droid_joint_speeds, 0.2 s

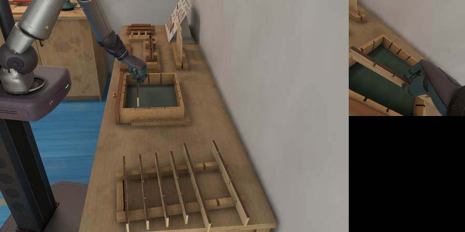R joints -21 38 37 121 75 -41 -52, 376 321 130, 1 3 -100, 97 22 2, 1, tips 15 36 124, 23 52 126, 6 52 125, -9 40 60, -19 37 58. Torso joints 712. Base. Camera 669 -797 724, -9 82 -57, 99 13 2

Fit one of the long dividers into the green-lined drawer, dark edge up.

[-0.17, 0.07, 0.03, -0.09, 0.16, -0.17, -0.06, 1.00, 0.000, 0.000, 0.000, 0.000, 0.000, 0.000, 0.000, 0.000, 0.000, 0.000, 0.000, 0.000, 0.000, 0.000, 0.000, 0.000, 0.000, 0.000, 0.00]
